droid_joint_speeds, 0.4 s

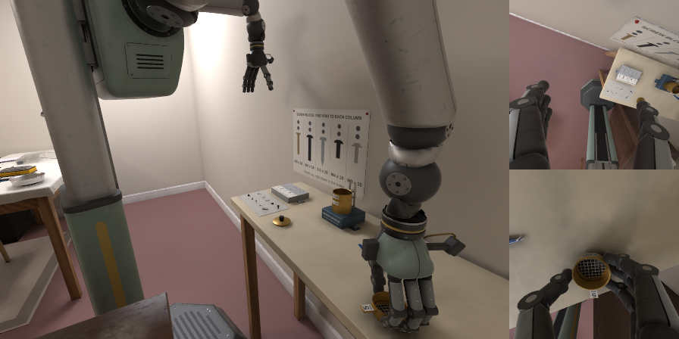R joints 72 93 -127 94 -36 -2 -144, 238 -608 27, 0 0 -100, -60 -80 1, 57, tips 0 -41 145, 23 23 147, 0 34 147, -23 22 147. L joints 127 17 -122 89 -71 35 -112, 567 108 427, 0 0 -100, 0 -100 0, 126, tips 0 76 145, 23 -74 147, 0 -74 147, -23 -74 147. Torso joints 824. Base. Camera -140 -724 385, 59 75 -29, 77 -63 -6

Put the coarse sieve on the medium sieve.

[0.03, 0.06, 0.05, 0.05, -0.08, -0.02, -0.02, 0.70, 0.000, 0.035, -0.005, 0.000, -0.016, -0.005, 0.000, -0.018, -0.003, 0.000, -0.017, -0.005, 0.00, 0.00, 0.00, 0.00, 0.00, 0.00, 0.00, 0.00, 0.000, 0.000, 0.000, 0.000, 0.000, 0.000, 0.000, 0.000, 0.000, 0.000, 0.000, 0.000, 0.000, 0.000, 0.000, 0.000]
